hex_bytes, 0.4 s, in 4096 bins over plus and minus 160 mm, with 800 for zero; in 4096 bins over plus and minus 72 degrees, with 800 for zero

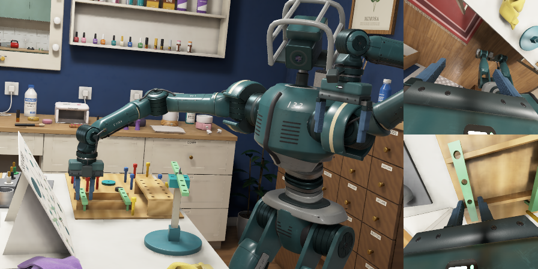R -340 555 1739, 0 100 0, 95 0 30, 32. L 342 185 1250, 0 100 0, -64 0 77, 110. Base. Camera 603, 2 17 98, 100 -10 0

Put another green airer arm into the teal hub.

8057F6808800800800FFD800800800800800800000800800800
